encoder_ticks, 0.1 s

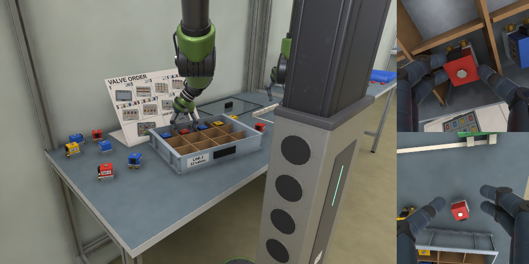R joints 65 -10 108 36 -81 115, 288 -510 151, 0 0 -100, -100 0 0, 44, tips 0 -31 146, 12 30 147, -12 30 147. L joints -46 23 52 -40 -81 -74, 476 -93 55, 1 -3 -100, 64 77 -1, 36, tips 0 26 145, 12 -28 146, -12 -24 147. Torso joints 816. Base. Camera -319 583 512, 66 -63 -41, -69 -73 1
2784,1938,3278,2457,1128,3357,44,0,-31,146,12,30,147,-12,30,147,1522,2307,2637,1595,1128,1207,36,0,26,145,12,-28,146,-12,-24,147,816,0,0,2048

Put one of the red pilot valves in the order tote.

2784,1938,3278,2457,1128,3357,43,0,-30,146,12,30,147,-12,29,147,1523,2298,2671,1597,1110,1191,39,0,29,145,12,-31,146,-12,-27,147,816,0,0,2048
